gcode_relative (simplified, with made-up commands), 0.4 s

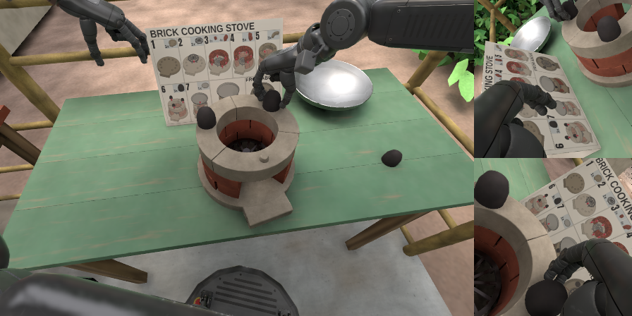R 521 21 994, 1 0 -100, 43 90 0, 39, tips 14 18 124, 24 73 125, 7 72 125, -10 43 56, -22 42 51. L 519 384 1059, 0 0 -100, -37 93 0, 85, tips 15 4 125, 24 -96 126, 6 -96 125, -10 -40 66, -21 -39 60. Base. Head 11 52. Camera 98 17 1342, 56 12 -82, 20 -98 -1

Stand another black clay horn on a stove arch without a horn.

T1 G91 G1 X1.0 Y-2.6 Z29.0 A0.0 B0.0 C0.0 S54.4
T1 M100 (thumb) -0.1 -9.7 0.1
T1 M100 (index) 0.1 10.6 0.1
T1 M100 (middle) 0.4 11.5 0.1
T1 M100 (ring) 0.1 -2.3 3.2
T1 M100 (little) 0.3 -1.1 1.2
